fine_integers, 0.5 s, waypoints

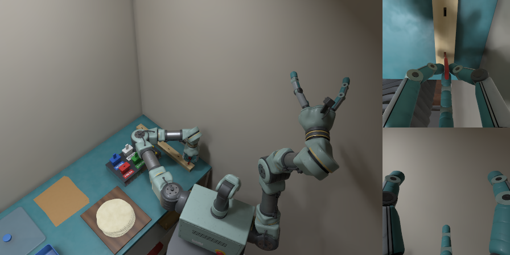R 229 -145 982, 96 21 18, 27 -86 -44, 142, tips 0 -82 147, 71 41 147, -71 41 147. L 424 261 93, 0 0 -100, 98 19 0, 7, tips 0 12 147, 10 -6 147, -9 -5 147. Base. Camera -511 -8 1533, 62 19 -76, 37 -93 7
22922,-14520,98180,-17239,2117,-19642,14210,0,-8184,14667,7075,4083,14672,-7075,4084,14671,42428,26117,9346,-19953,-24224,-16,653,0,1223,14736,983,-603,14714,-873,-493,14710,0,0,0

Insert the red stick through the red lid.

22951,-14484,98174,-17240,2108,-19649,14210,0,-8180,14669,7068,4079,14675,-7068,4079,14675,42414,26131,12157,-19952,-24225,-14,0,0,18,14056,-527,341,13749,565,328,13759,0,-3,-2
